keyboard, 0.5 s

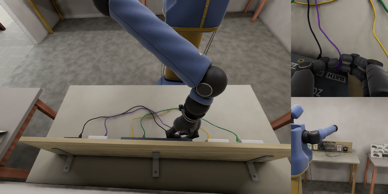R 128 648 199, -9 99 -12, 99 10 11, 2, tips 0 -13 159, 15 12 159, -15 12 161. Camera 1570, -5 83 56, 100 6 0

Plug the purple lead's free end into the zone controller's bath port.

> a1 s12 x2
